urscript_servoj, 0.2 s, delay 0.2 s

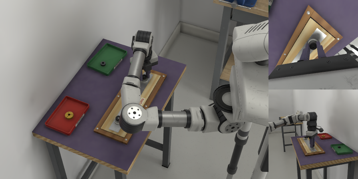R joints -16 98 77 114 78 98 143, 568 -291 46, 0 -1 -100, -89 -46 0, 23. Torso joints 524. Base. Camera 492 1043 1496, 6 -65 -75, -100 -6 -3
servoj([-0.2842, 1.7036, 1.3480, 1.9879, 1.3613, 1.7109, 2.4979])
rq_move(201)
set_torso([0.524])
set_base([0.000, 0.000, 0.0000])

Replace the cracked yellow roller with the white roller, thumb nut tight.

servoj([-0.2820, 1.7067, 1.3496, 1.9889, 1.3641, 1.7122, 2.4928])
rq_move(166)
set_base([0.000, 0.000, 0.0001])
